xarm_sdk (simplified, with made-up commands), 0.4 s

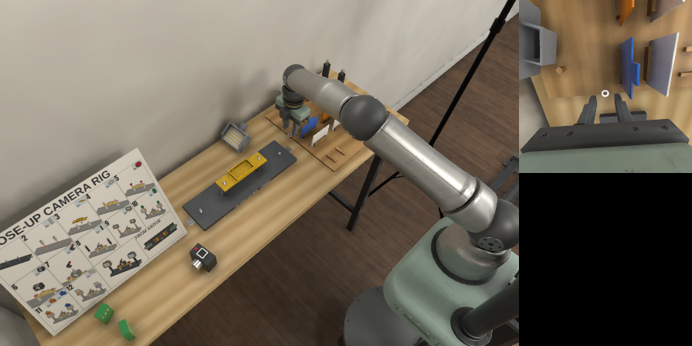R 680 -14 44, 0 0 -100, -100 -1 0, 32. Base. Camera 85 679 1060, 42 -39 -82, -67 -74 1
arm.set_servo_cartesian([680.4, -13.6, 44.1, 179.9, 0.1, -89.5])
arm.set_gripper_position(249)
base.move(0.0, 0.0, 0.0)

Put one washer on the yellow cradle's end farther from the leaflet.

arm.set_servo_cartesian([681.1, -15.0, 20.2, 180.2, -0.2, -89.5])
base.move(0.0, -0.1, 0.0)
